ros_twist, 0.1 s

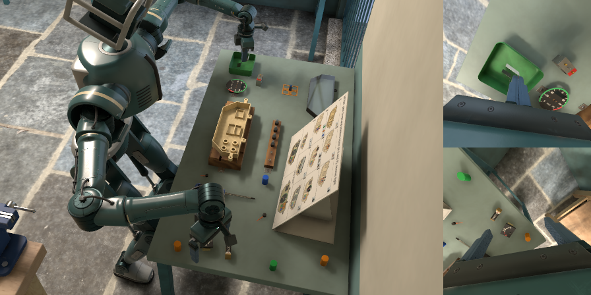R 438 -453 144, 0 1 -100, -49 -87 -1, 110. L 362 500 60, 0 0 -100, 39 -92 0, 0. Base. Camera 579 -1102 1256, -12 66 -74, 98 21 3

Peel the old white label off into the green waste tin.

right_twist: {linear: {x: 0.000, y: 0.000, z: 0.000}, angular: {x: 0.00, y: 0.00, z: 0.00}}
right_gripper: {position: 0.110}
left_twist: {linear: {x: 0.000, y: 0.000, z: 0.000}, angular: {x: 0.00, y: 0.00, z: 0.00}}
left_gripper: {position: 0.000}
cmd_vel: {linear: {x: 0.000, y: 0.000}, angular: {z: 0.00}}
